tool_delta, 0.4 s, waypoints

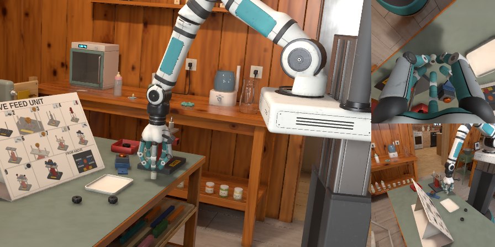R -69 513 1600, 0 100 0, -94 0 34, 31, tips 0 -23 146, 22 -7 147, 14 19 147, -14 19 147, -22 -7 146. Camera 565, 2 22 98, 100 -8 0

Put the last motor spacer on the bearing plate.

R500500529500500499501i500500500m500500500r500500500l500500500
